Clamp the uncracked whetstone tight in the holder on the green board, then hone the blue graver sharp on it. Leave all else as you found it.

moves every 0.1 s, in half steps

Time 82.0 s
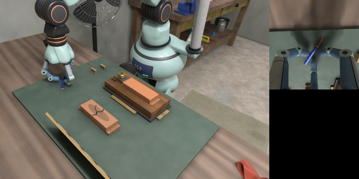C537 R443612405500600501597500524028t500478632i519511632m481511632e491499458

R502516501
R500506500
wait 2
Rt500505500i496498500m504498500
hold
Ri496498500m504498500
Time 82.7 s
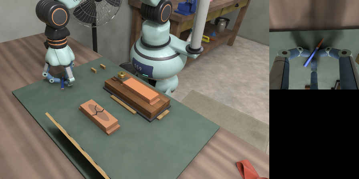C537 R443613405500600501597500524025t500480632i518510633m482510633e491499457

Rt500504500i496498500m504498500
Ri496498500m504498500
Rt500503500i496498500m504498500
Rt500504500i496498500m504498500
Rt500504500i496498500m504498500
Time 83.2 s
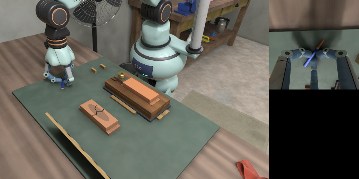C537 R443613405500600501597500524012t500486633i512507633m488507633e491499457

Rt500499500i496497500m504497500
R500502500i500500499m505497500
R500504500i501500499m505496499
Rm505496499
Rt500501499i498499499m501498498
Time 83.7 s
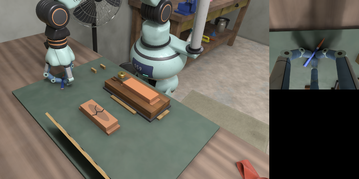C537 R443613405500600500597500524009t500485633i511507632m493505634e491499457

Rt500504498i495497497m504497496
Ri494496497m504496495
Ri496497498m504496496
hold
R500500500i499497499
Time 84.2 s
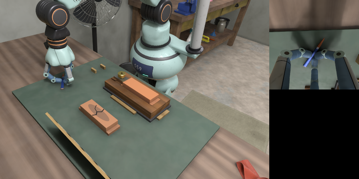C537 R443613405500600501597500524006t500485632i507506631m493506633e491500457

hold
R500498500
R500496500
R500490500
R500484500
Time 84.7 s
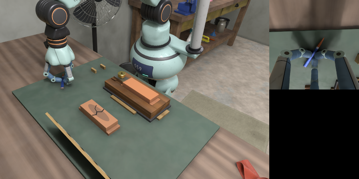C537 R443612405500600501597500524006t500485632i507506631m493506633e491499458

R500478500496502503500
R501474503492508507500
R506472505486514511500
R512468508481518513500
R515468511477520516500
